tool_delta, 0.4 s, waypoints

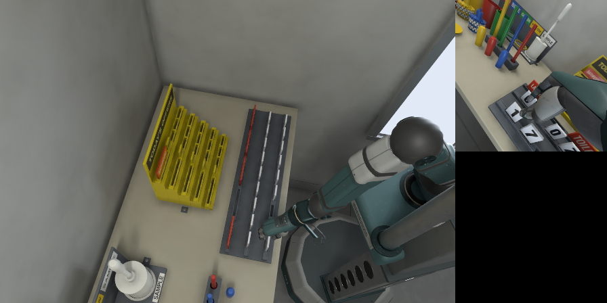R 166 1168 300, -9 99 -8, -99 -10 -10, 9, tips 15 29 125, 15 65 125, 7 43 74. Base. Camera 1245, 2 88 47, 100 -3 0

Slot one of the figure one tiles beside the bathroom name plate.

R504496506501500500501t500500500i500500500m500500500 B500500501
